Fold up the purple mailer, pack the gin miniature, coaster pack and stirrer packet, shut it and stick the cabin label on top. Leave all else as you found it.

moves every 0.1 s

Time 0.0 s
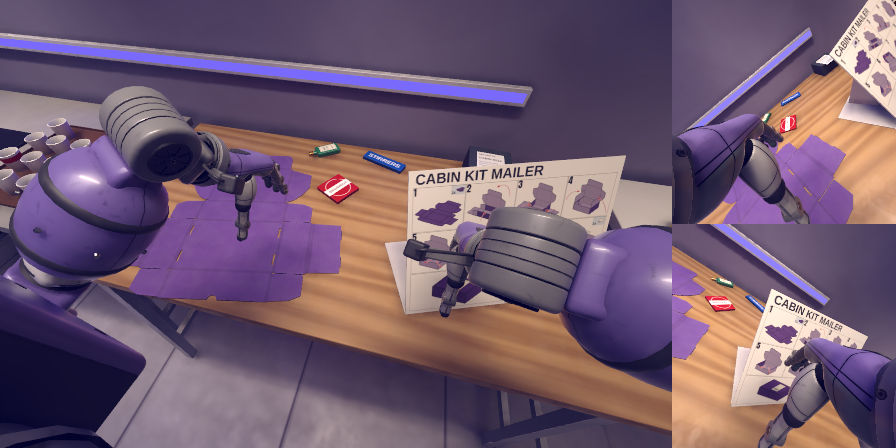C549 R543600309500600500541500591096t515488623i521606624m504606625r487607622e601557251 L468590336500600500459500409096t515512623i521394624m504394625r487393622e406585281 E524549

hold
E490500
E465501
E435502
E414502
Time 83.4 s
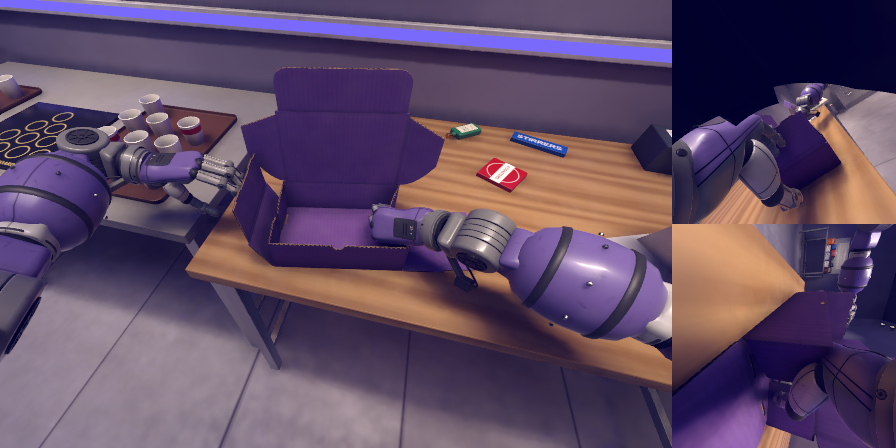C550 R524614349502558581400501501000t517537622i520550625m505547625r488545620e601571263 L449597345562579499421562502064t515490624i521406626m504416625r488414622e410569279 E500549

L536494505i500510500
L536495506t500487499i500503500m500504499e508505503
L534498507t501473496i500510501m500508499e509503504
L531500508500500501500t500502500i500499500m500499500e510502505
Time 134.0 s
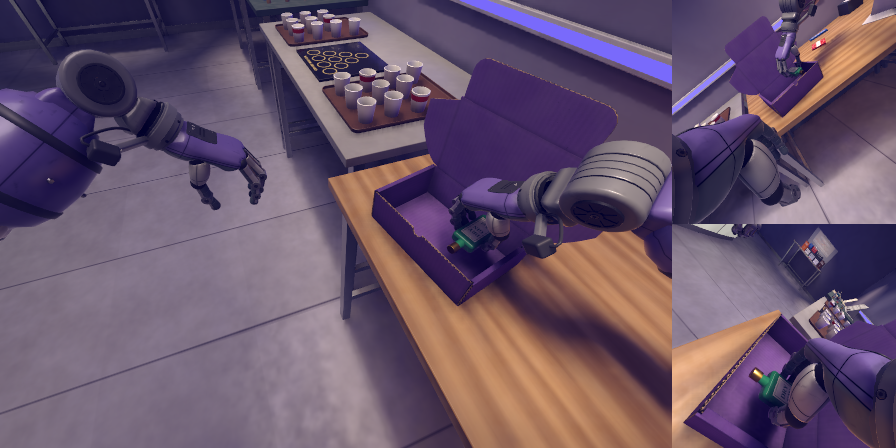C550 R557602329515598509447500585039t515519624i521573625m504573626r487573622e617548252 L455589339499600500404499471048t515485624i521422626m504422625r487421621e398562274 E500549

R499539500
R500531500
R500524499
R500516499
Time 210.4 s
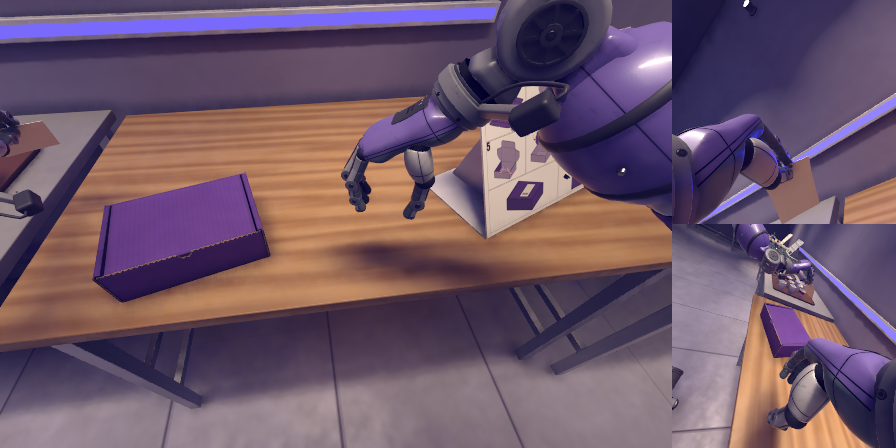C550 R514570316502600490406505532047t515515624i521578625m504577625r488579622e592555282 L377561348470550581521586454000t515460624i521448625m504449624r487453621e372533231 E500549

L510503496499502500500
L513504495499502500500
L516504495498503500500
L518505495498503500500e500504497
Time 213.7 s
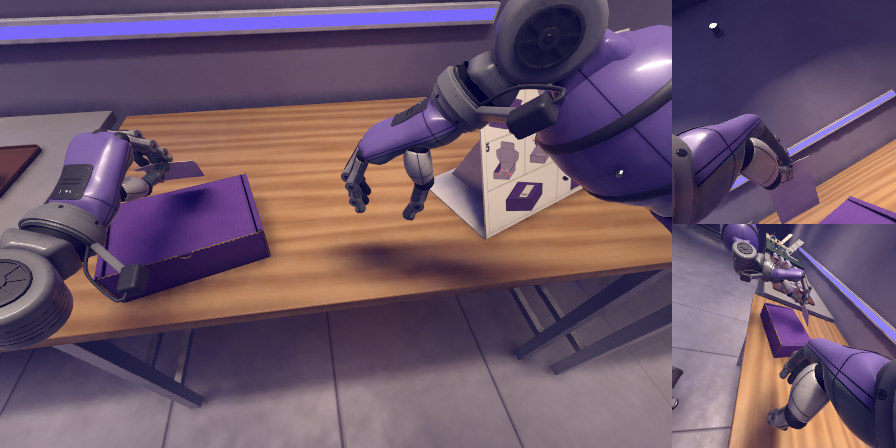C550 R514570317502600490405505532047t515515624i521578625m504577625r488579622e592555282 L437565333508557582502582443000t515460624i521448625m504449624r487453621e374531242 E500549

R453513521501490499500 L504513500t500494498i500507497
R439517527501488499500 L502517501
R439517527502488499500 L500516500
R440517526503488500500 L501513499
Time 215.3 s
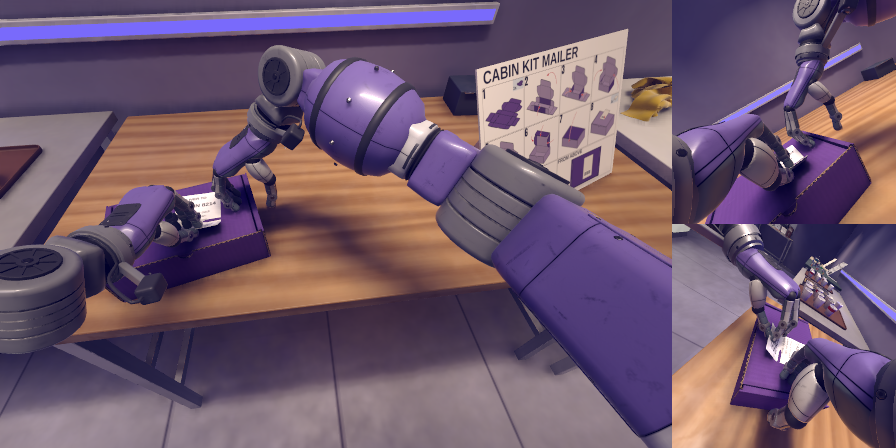C550 R462592340505600497400505496045t515515624i521576625m504575624r488579622e538552299 L441590325512590541505541409000t514463624i521450624m504449624r487452622e376526250 E500549

Ri500502501 L500505507466500496500i499503499e509470513
Ri500503501m500505502 L500507507465500497500e514463522
Rm500506503 L500509506465500497500t501485495i500500499r501501499e522459529
R502509501 L500512505467499497500t502485496m501502501e527461532
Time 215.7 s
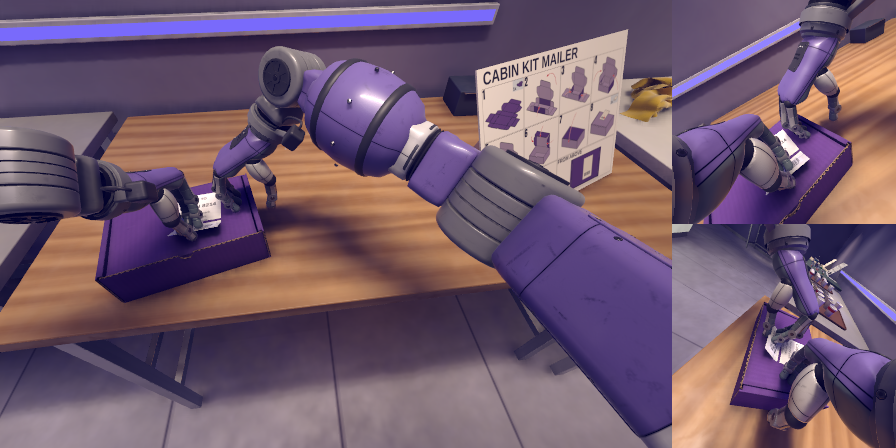C550 R461592340505600497400505496045t515515625i521576625m504575624r488579622e538552299 L441590326516599497505497400006t513471626i521451623m504449623r487452621e381512257 E500549

Ri500504501m500507503 L500512503474499497500e522478526
Rm500508503 L501511500485499498500
Ri500504500 L501509499i500500501r500501500
Ri500505500m499508502 Lt501492497i500502500m500501500r500498500
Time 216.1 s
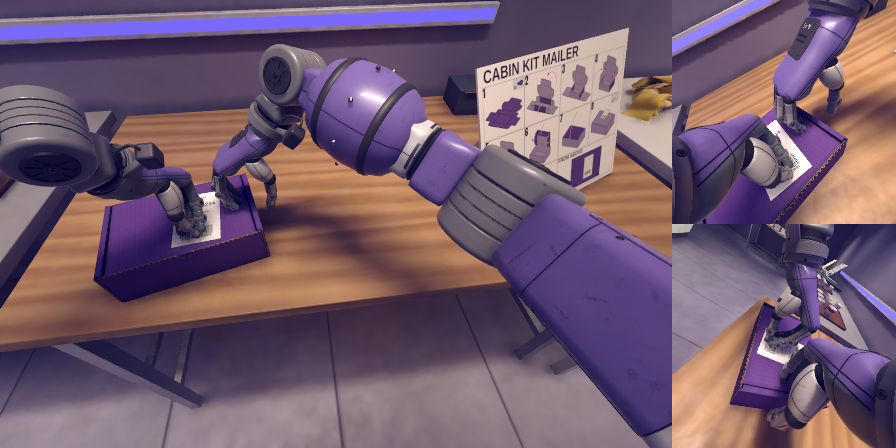C550 R462592340505600497400505496046t515515625i521577626m504576625r488579622e538552298 L442592326518596480506479402000t515459624i521449624m505450624r488452621e387506264 E500549

Rm499509502 L499502500499500500500t501492497i500504499m500501500
Lt501491497i499505499
Rm500509503 Lm500501500
Rm500509503 Li499505498
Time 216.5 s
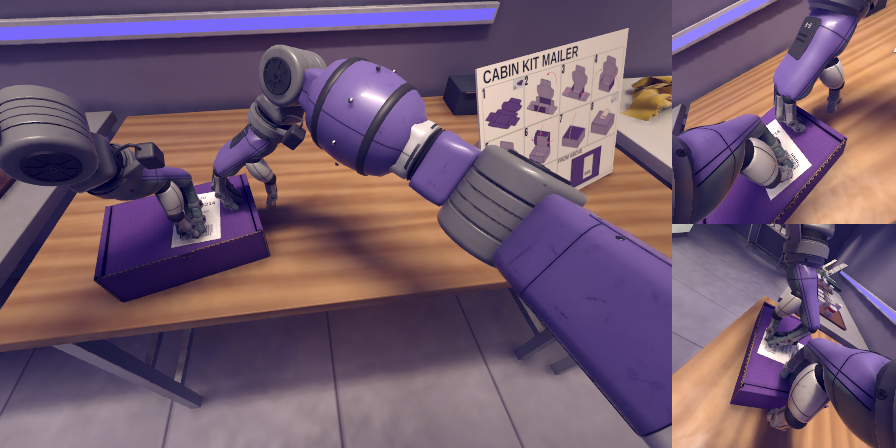C550 R462592340505600497400505496047t515515625i521578625m504576624r488579622e538552299 L442592326518596479506478403000t514459624i520450625m505451624r488451621e387506264 E500549

Rm500510503 L499498501t501494498i500503499
L499491502501499501500t501497500i500501500m500500501r500499501
L498488508504495504500t501497499
Rm499511503 L497493517509490509500t501497499i500501499
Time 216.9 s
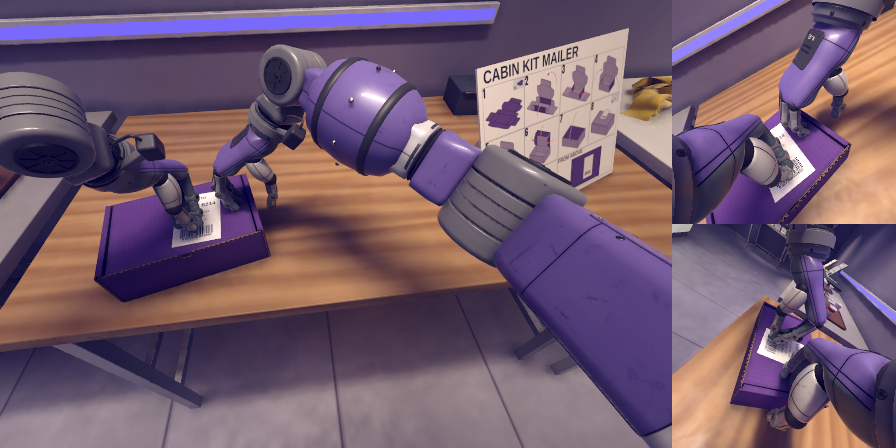C550 R462592340505600497400505496047t515515625i521578625m504576624r488579622e538552299 L441589328515598484511482402000t515460624i521449626m504450625r488450622e388504264 E500549

L497499521511488511500t501496499i500503499
L498504519510489510500
Rm499512504 L498509514507492506500
L499512508
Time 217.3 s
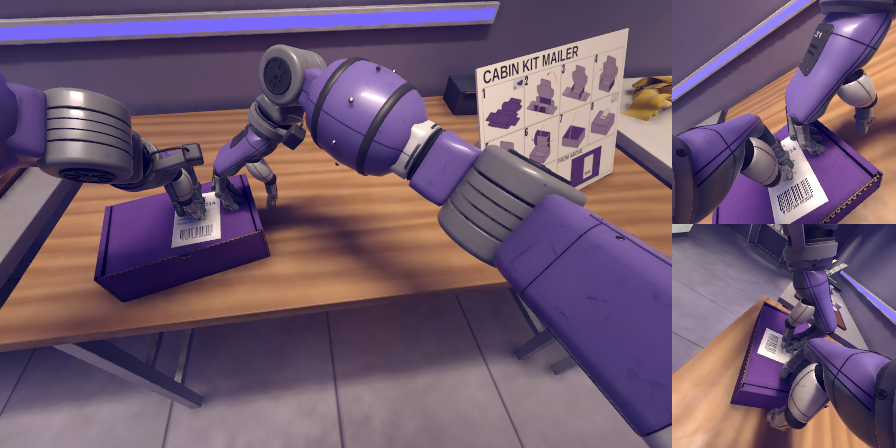C550 R462592340505600497400505496047t515515625i521578625m504577625r488579622e538552299 L440591335505600497526496403000t515460624i521449625m504451625r488450622e393503270 E500549

L499511503501499501500
Rm499513504 L499507501
L499505500t501493498i500503499
Ri501500500m500514503 Lt502489496i500505498m500501499r500501499
Lt502488496i500506498m500502499
Ri500499500 Lt501492497i500501499m500498500r499497500
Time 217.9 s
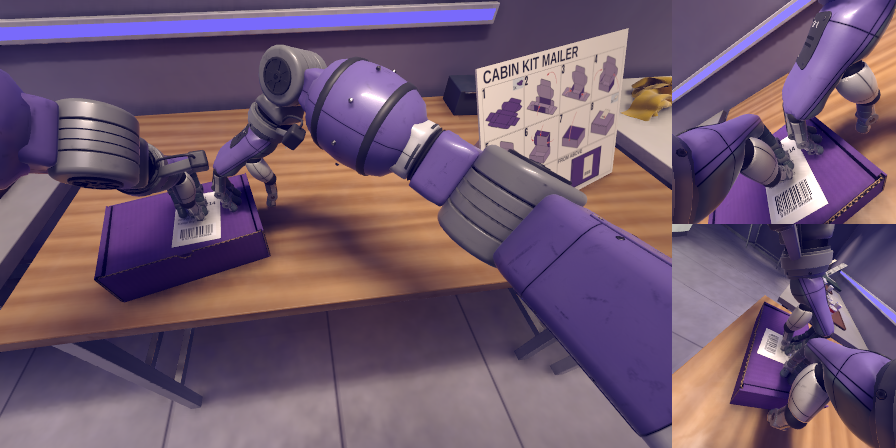C550 R462592341505600498400505496048t515515624i522580626m504576625r488579622e538552299 L440592335504600498526497403000t515459624i521451625m504451624r488451621e394504272 E500549

Rm499515503 L499504500t500512501i501483503m499486502r499482503
Ri500498500 Lt500533502i502468503m499467503r499463502
Rm499516503 Lt501537501i501463502m500457501r499463500
Ri500497500 Lt500531499i500464500m500462499r501475498
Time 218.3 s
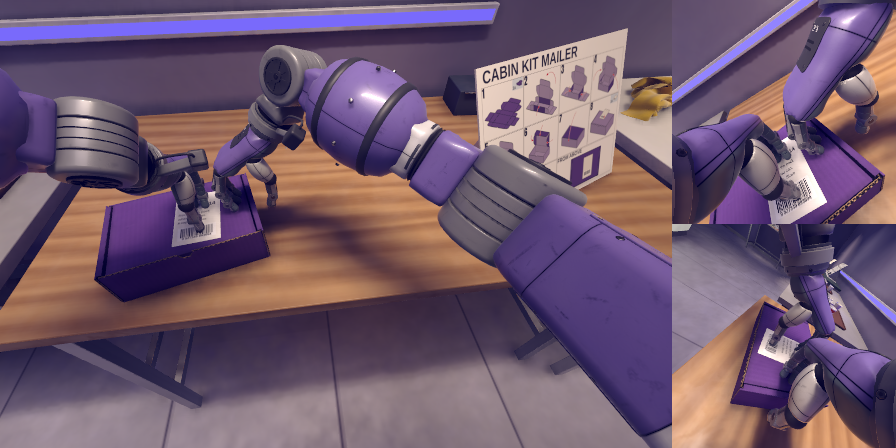C549 R462592341505600498400505496048t515515624i521579626m503577625r488579622e538552299 L440591335504600499526498403051t515490626i522426627m504420626r486414623e393504272 E500549

Rm500515503 Li499469496m501471497r501487498
Ri500499500 Lt500507499i498472494m501481497
Li498478494m501488498
Rm500516504 Li499496499m500491500
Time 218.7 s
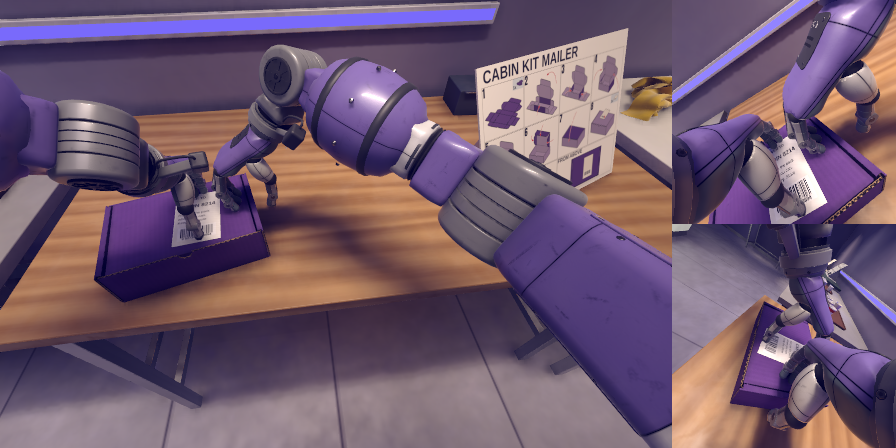C550 R462592341505600498400505496047t515515624i521578626m504577625r488579622e538552299 L440592335504600499526498403088t515500625i520394621m505400622r487406622e393504272 E500549

Li501509503m500495501
Ri499500500 Li501512504m500497502
Lm499499503
Rm501516503 Lm499500503
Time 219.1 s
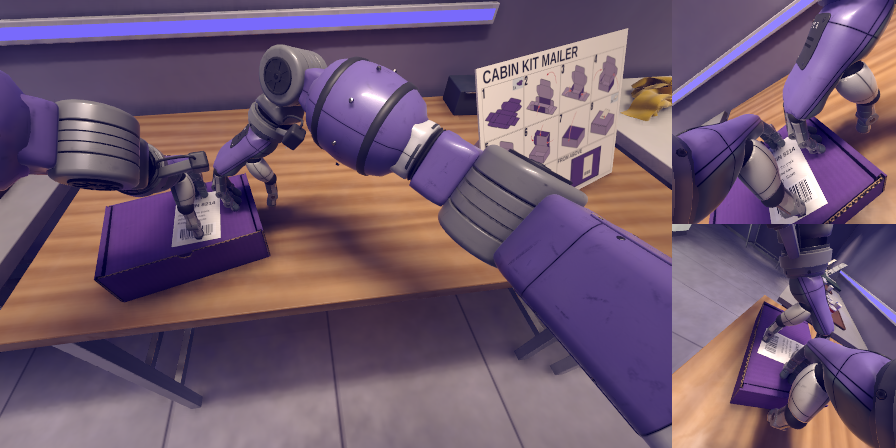C549 R462592341505600498400505496047t515515624i521578626m504577625r488579622e538552299 L440592335504600500526499403083t515500625i521406625m504401624r487406622e393504272 E500549

Rm501517503 Lm499501503
Lm500501502
Lm500502502
Rm500517503 Lm500502502
L499507499m500503502
Lm500504501
hold
Lm499505501
Rm500518503 Lm499506501
hold
Lm500507501
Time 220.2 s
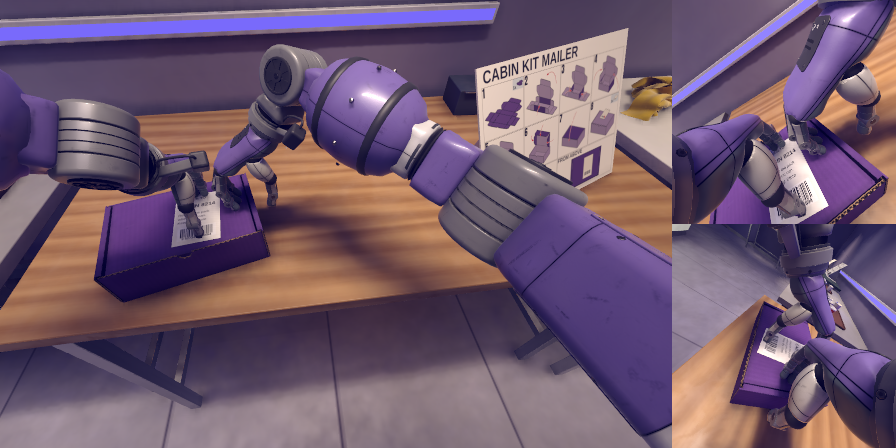C550 R462592341505600498400505496047t515515624i520578626m504578625r488579622e538552299 L440591336503600500526500403081t515500625i521406625m504403625r487406622e393504272 E500549

Rm499518503 Lm500508501
hold
L499505498m500509501
L499499498
L499497498m500509501
Lm500504500
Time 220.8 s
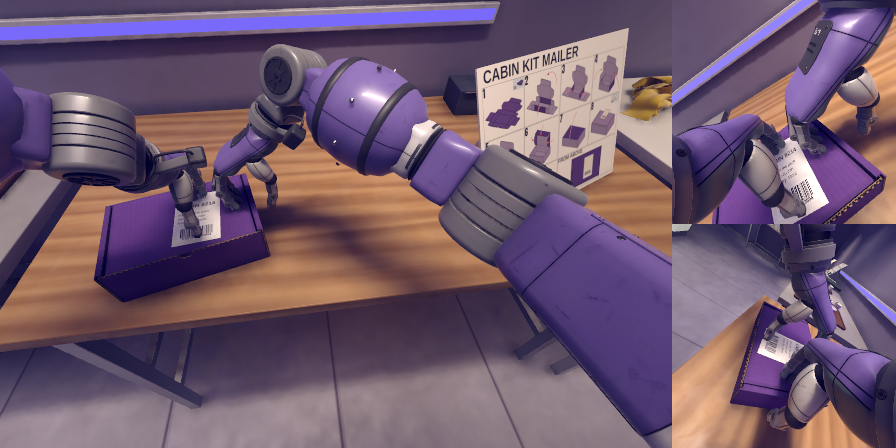C550 R462592341505600498400505496047t515515624i520578626m504577625r488579622e538552299 L440590335504600498526497403077t515500625i521406625m504412626r487406622e393503271 E500549

Lm500497499
Rm500519503 Lm500495499
Lm500495499
hold
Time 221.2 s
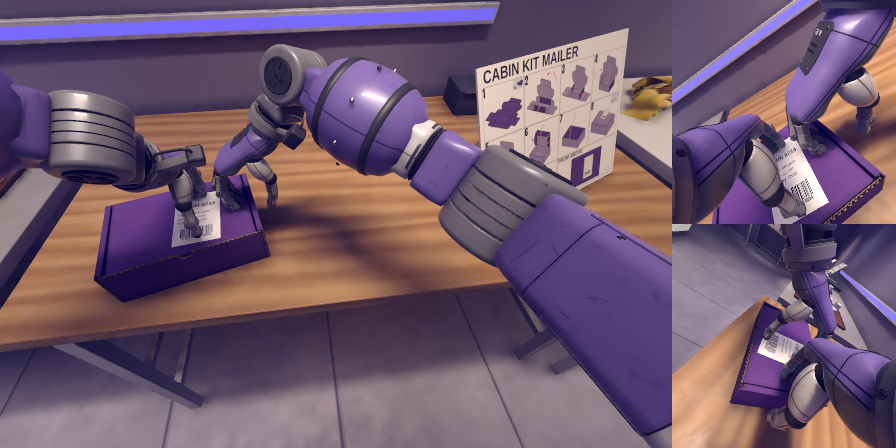C550 R462592341505600498400505496047t515515624i520578626m504578625r488579622e538552299 L440590335504600498526497403079t515500625i521406625m504407625r487406622e393503271 E500549

Rm499519503
L498501502
L498501503
hold
Rm499520503
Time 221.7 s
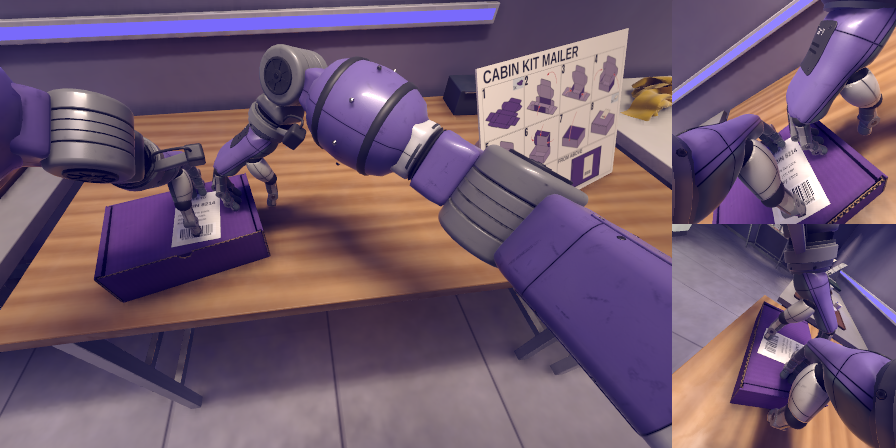C550 R462592341505600498400505496047t515515624i520578626m504578625r488579622e538552299 L440590335504600498526497403079t515500625i521406625m504407625r487406622e393503271 E500549

hold
L498501500
L492500499
L487500498
L488505498
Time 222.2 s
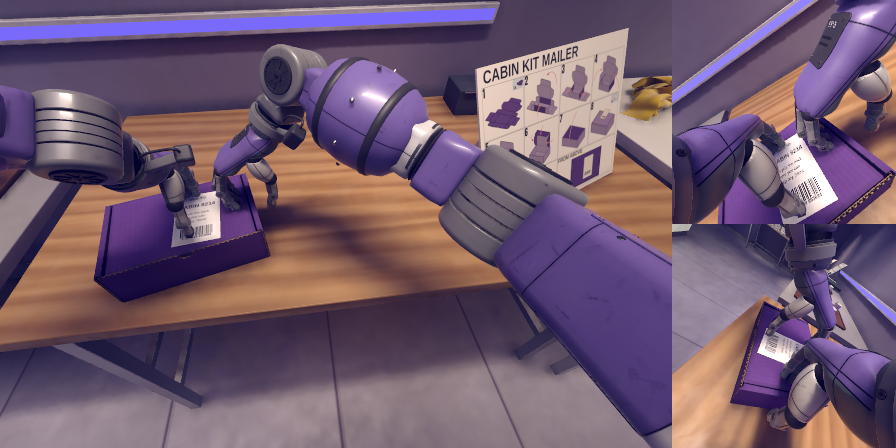C550 R462592341505600498400505496047t515515624i520578626m504578625r488579622e538552299 L436590334504600498526497403079t515500625i521406625m504407625r487406622e392503269 E500549

L493511499
L497512500
Rm500520503 L499509500
L500502500m500498502
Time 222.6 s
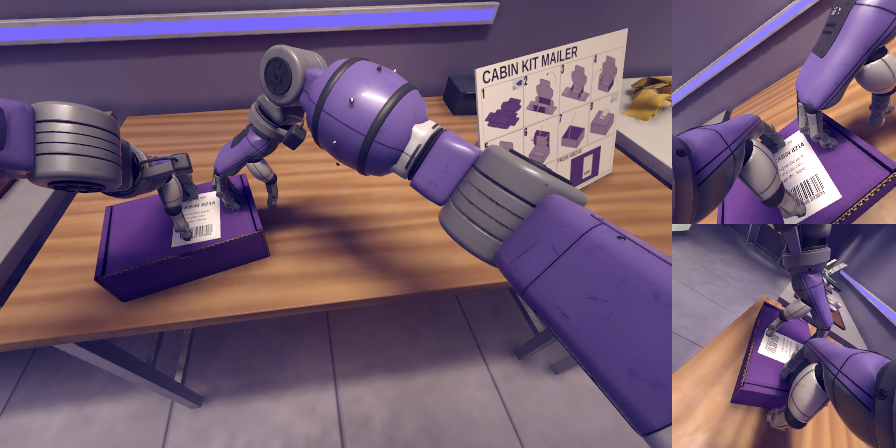C549 R462592341505600498400505496048t515515624i520578626m504578625r488579622e538552299 L435592335504600500526499403079t515500625i521406625m504408624r487406622e390505269 E500549

L503495501
L514494505m500498502
L525498508
L521506507
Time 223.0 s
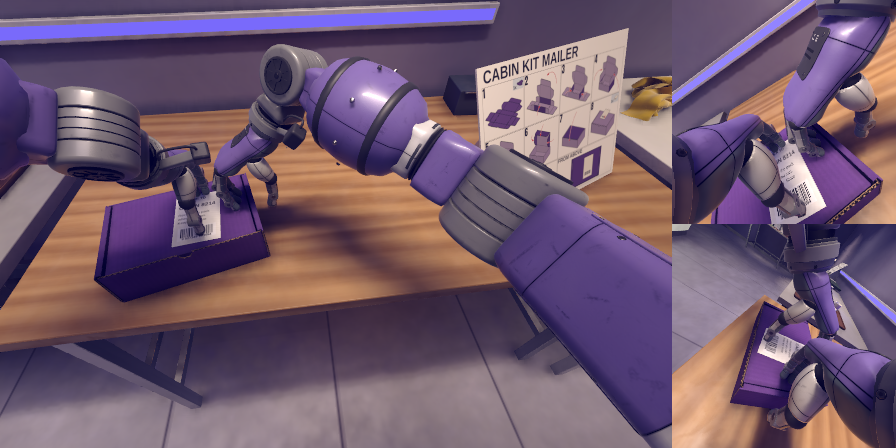C550 R462592341505600498400505496047t515515624i520578626m504578625r488579622e538552299 L442590336504600498526497403080t515500625i521406625m504405626r487406622e394502272 E500549

L509512504m500501499
L501511502
hold
L499501499
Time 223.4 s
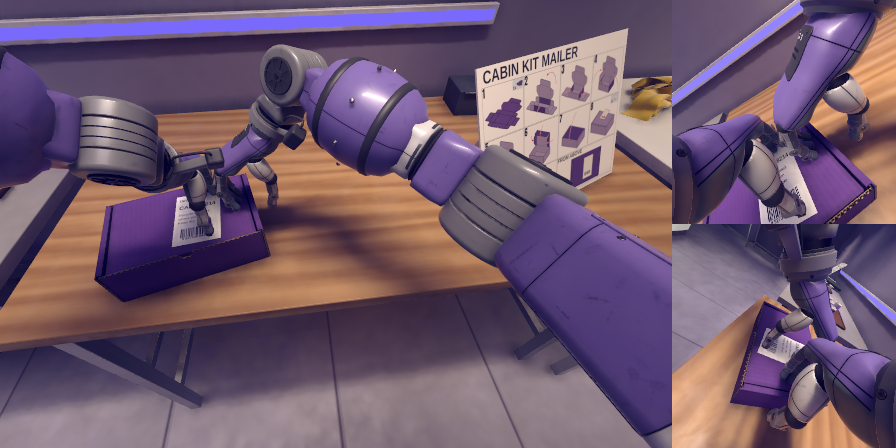C549 R462592341505600498400505496048t515515624i520578626m504578625r488579622e538552299 L443592337503600500526499404079t515500625i521406625m503407624r487406622e397503275 E500549

L499493499m502499502
L499492500
Rm499520503 L499495501
Lm500501500
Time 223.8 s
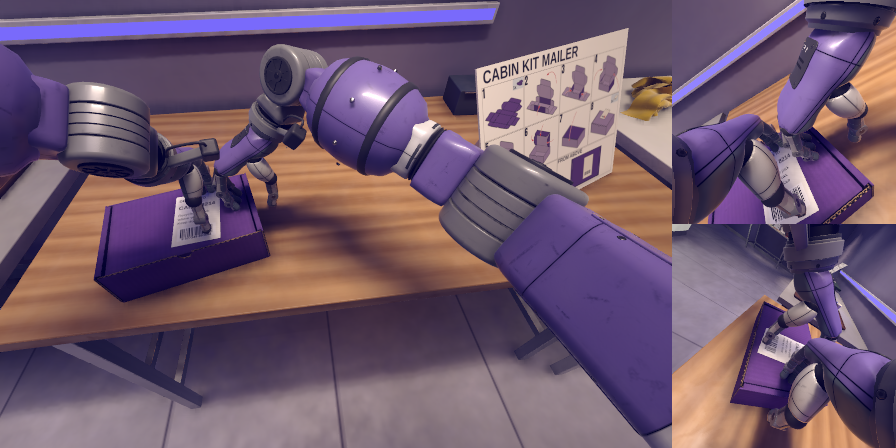C550 R462592341505600498400505496048t515515624i520578626m504578625r488579622e538552299 L443589336504600498526497403080t515500625i521406625m505406626r487406622e396502274 E500549

hold
R499508500 L499499501
R500501500 L496490498m499500500
R502492499 L490480494
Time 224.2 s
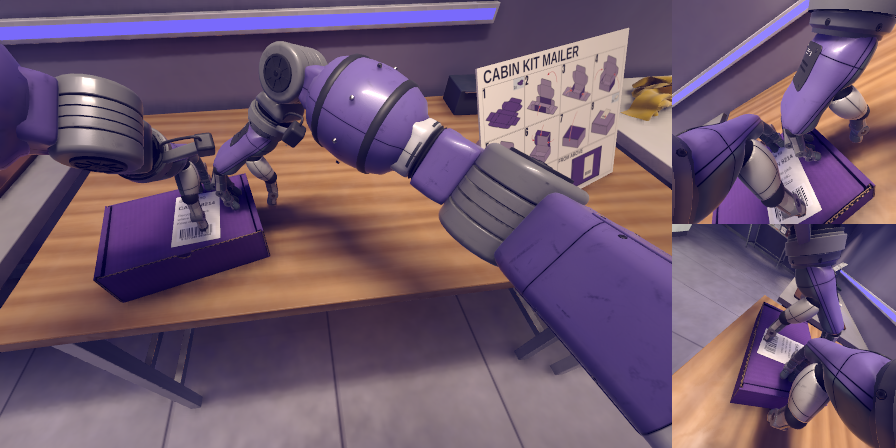C550 R462591340506600497400505496052t515515624i520578626m504587627r488579622e538552298 L443586335504600498526497403079t515500625i521406625m504406626r487406622e396501272 E500549

R508482497m499514502 L476475484
R516471495m500500501 L465473474
R526465493m501485498 L459475469
R532463492m501483497 L459477469
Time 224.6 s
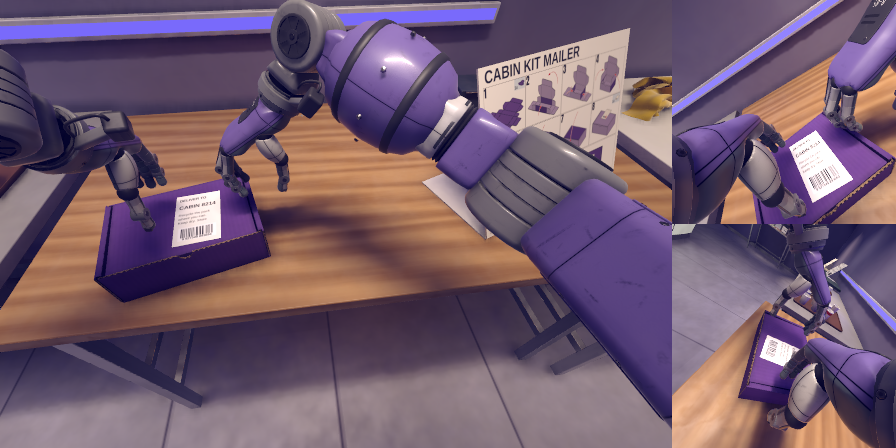C550 R470579338507600497400507496052t515515624i520578626m504587628r488579622e545549300 L429576325505600498526497403079t515500625i521406625m504406626r487406622e384501254 E500549

R533463492m501487497 L459479470
R531466492 L462480471
R520478494 L477488481
Rm500499500 L491496492
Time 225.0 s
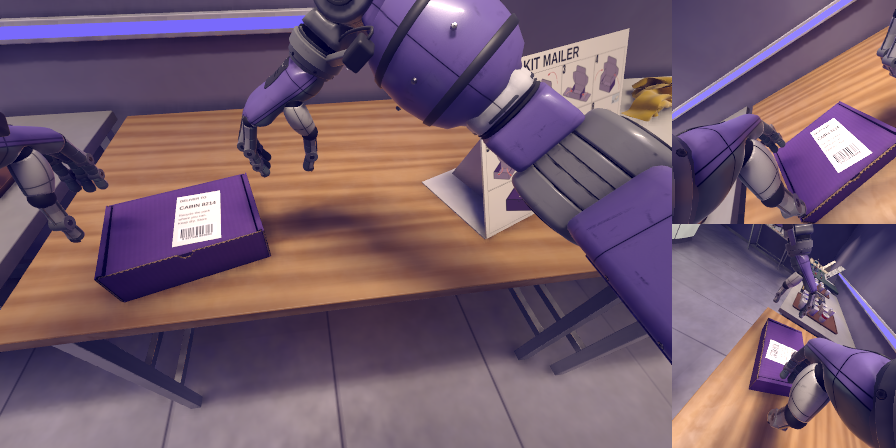C550 R480568335507600497400507496048t515515624i520578626m504579625r488579622e555545300 L417569316505600499526497403079t515500625i521406625m504406626r487406622e373520234 E500549

hold
hold
hold
hold
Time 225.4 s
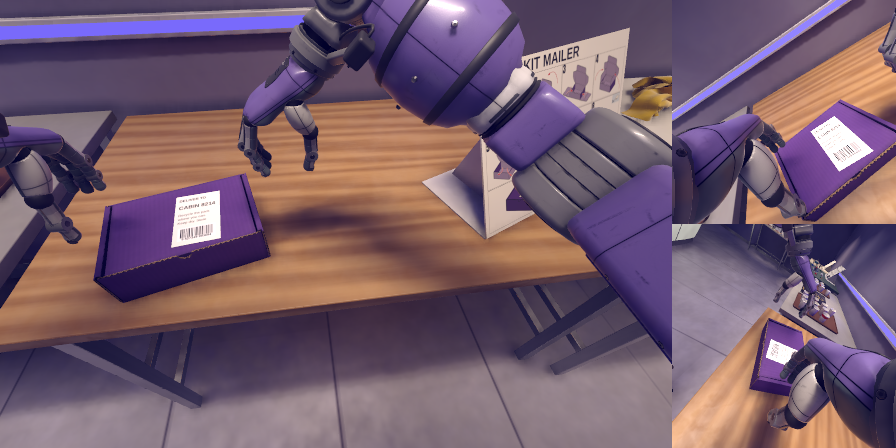C550 R480568335507600497400507496048t515515625i520578626m504578625r488579622e555545300 L417569316505600498526497403079t515500625i521406625m504406626r487406622e373520234 E500549

R500500500 L500500499
R500500499 L500499499
hold
R500500500
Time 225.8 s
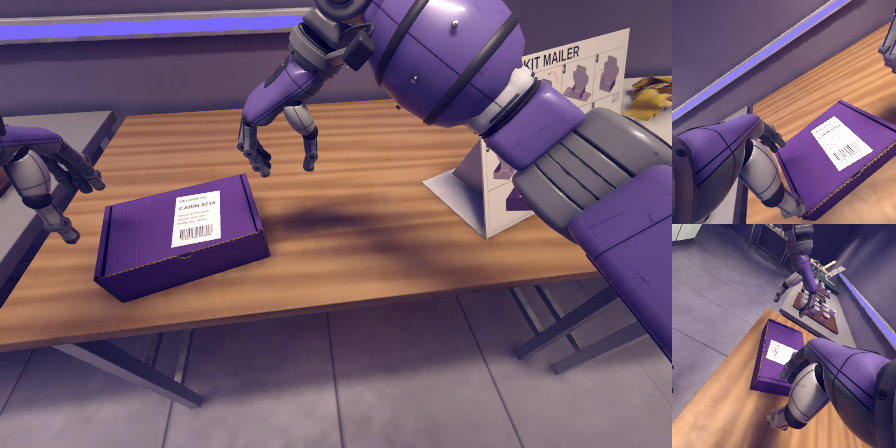C550 R480568335507600497400507496048t515515625i520578626m504578625r488579622e555545300 L417569315505600498526497403079t515500625i521406625m504406626r487406622e373520233 E500549

hold
hold
hold
hold
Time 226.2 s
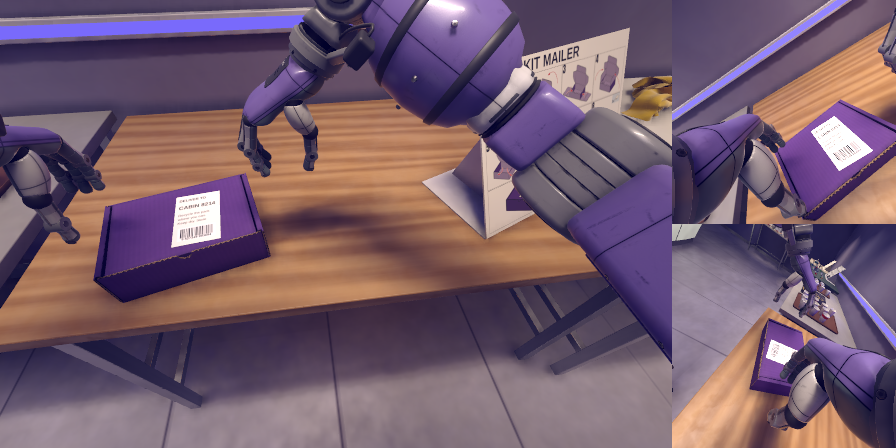C550 R480568335507600496400507496048t515515625i520578626m504578625r488579622e555545300 L417569315505600498526497403079t515500625i521406625m504406626r487406622e373520233 E500549

hold
hold
hold
hold
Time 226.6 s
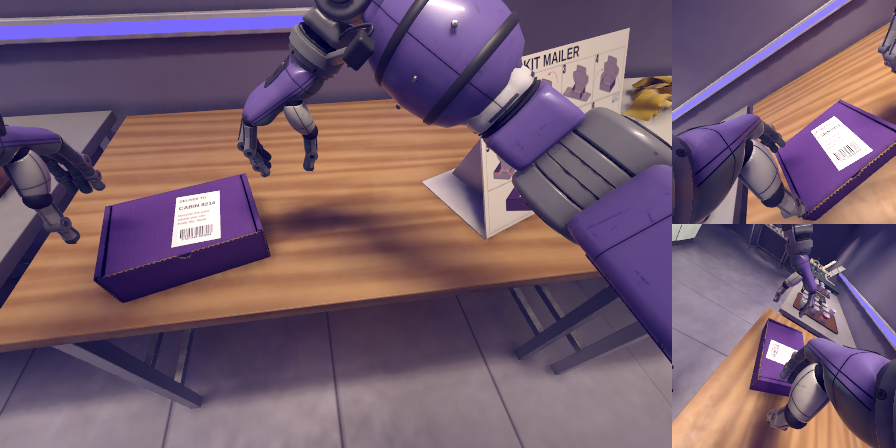C550 R480568335507600496400507496048t515515625i520578626m504578625r488579622e555545300 L417569315504600498526497403079t515500625i521406625m504406626r487406622e373520233 E500549

done
